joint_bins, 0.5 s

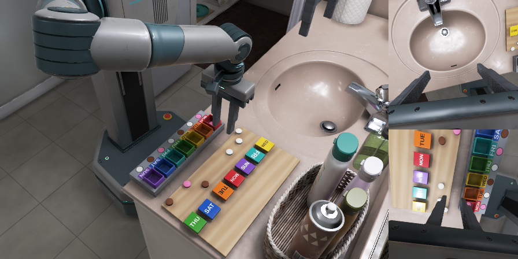R joints 113 26 -114 113 -75 70 -16, 530 -92 78, -1 0 -100, -99 -10 1, 37. L joints 114 49 -91 106 110 -102 58, 550 283 243, 0 0 -100, 0 -100 0, 128. Torso joints 584. Camera 899 -579 726, -47 48 -74, 71 70 0

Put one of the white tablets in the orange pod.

119 128 121 113 121 122 114 64 128 128 128 129 128 128 128 255 128
